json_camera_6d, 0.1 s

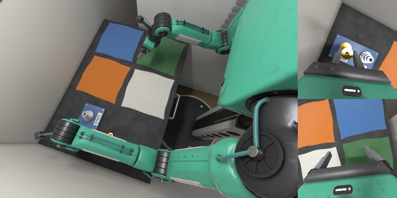R -29 -279 775, -41 13 90, 34 -89 29, 110. L -351 161 658, -38 25 89, 6 -95 29, 37. Base. Camera 1606, 0 -30 -96
{"right": {"position": [-0.029, -0.279, 0.775], "rotation": [-0.844, -0.430, -0.322, 0.345, -0.893, 0.288], "gripper": 0.110}, "left": {"position": [-0.351, 0.161, 0.658], "rotation": [-0.924, -0.166, -0.344, 0.064, -0.955, 0.290], "gripper": 0.037}, "base": [0.000, 0.000, 0.000]}

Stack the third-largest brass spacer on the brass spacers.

{"right": {"position": [-0.029, -0.279, 0.775], "rotation": [-0.843, -0.430, -0.322, 0.345, -0.893, 0.289], "gripper": 0.110}, "left": {"position": [-0.364, 0.165, 0.658], "rotation": [-0.923, -0.168, -0.347, 0.064, -0.955, 0.291], "gripper": 0.000}, "base": [0.000, 0.000, 0.000]}
